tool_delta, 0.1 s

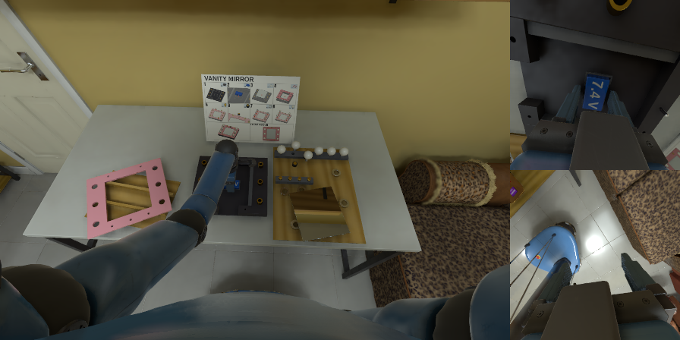R 510 767 -92, 0 100 0, 90 0 -44, 94. L -98 856 486, -1 100 -1, 4 1 100, 52. Base. Camera 884, 0 84 54, 100 0 0

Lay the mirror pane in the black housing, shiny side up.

R500500500 L500500485500500500500 B500500500
